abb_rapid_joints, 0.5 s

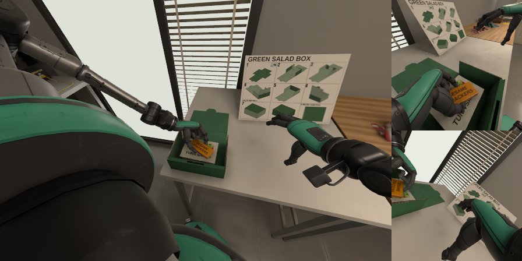R joints 34 28 -40 123 42 -59 5, 454 45 997, 26 34 -90, 54 72 43, 96, tips 15 -18 119, 21 112 121, 4 113 122, -12 113 119, -28 110 98. L joints -1 121 -40 130 44 18 82, 334 268 914, -9 -57 -81, -99 17 -1, 27, tips 15 -17 124, 16 -73 126, 6 -45 62, -10 -42 56, -22 -41 51. Torso joints 278. Base. Head 41 42. Camera 101 55 1334, 49 49 -72, 66 -75 -6
T_ROB_R: MoveAbsJ [34.3,28.1,-39.5,122.9,41.8,-58.8,4.9], vmax, fine, tool0;
T_ROB_R: g_MoveTo 96.0;
T_ROB_R: Set_thumb [15.3,-18.3,119.4];
T_ROB_R: Set_index [21.2,111.7,120.6];
T_ROB_R: Set_middle [3.9,112.6,122.3];
T_ROB_R: Set_ring [-12.4,112.8,118.7];
T_ROB_R: Set_little [-27.9,110.0,98.3];
T_ROB_L: MoveAbsJ [-0.8,121.2,-40.2,130.3,44.0,18.0,81.9], vmax, fine, tool0;
T_ROB_L: g_MoveTo 26.8;
T_ROB_L: Set_thumb [15.0,-17.0,124.5];
T_ROB_L: Set_index [15.5,-73.0,125.7];
T_ROB_L: Set_middle [6.5,-44.7,62.4];
T_ROB_L: Set_ring [-9.8,-42.5,56.0];
T_ROB_L: Set_little [-21.9,-41.4,50.9];
Set_torso [278.5];
Set_base [0.0,0.0,0.0];
Set_head [41.4,42.4];

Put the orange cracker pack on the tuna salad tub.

T_ROB_R: MoveAbsJ [34.3,28.1,-39.5,122.9,41.9,-58.8,5.0], vmax, fine, tool0;
T_ROB_R: Set_thumb [15.4,-18.6,119.3];
T_ROB_R: Set_index [21.2,112.3,120.0];
T_ROB_R: Set_middle [3.9,112.8,122.3];
T_ROB_R: Set_ring [-12.3,112.3,119.1];
T_ROB_R: Set_little [-27.9,110.2,98.6];
T_ROB_L: MoveAbsJ [-1.2,120.3,-40.1,129.9,43.8,17.6,81.5], vmax, fine, tool0;
T_ROB_L: g_MoveTo 11.9;
T_ROB_L: Set_thumb [16.5,-30.8,122.6];
T_ROB_L: Set_index [16.9,-59.6,123.2];
T_ROB_L: Set_middle [6.4,-44.7,62.3];
T_ROB_L: Set_ring [-10.3,-43.0,56.0];
T_ROB_L: Set_little [-21.4,-41.0,51.2];
Set_base [-0.1,0.1,0.0];
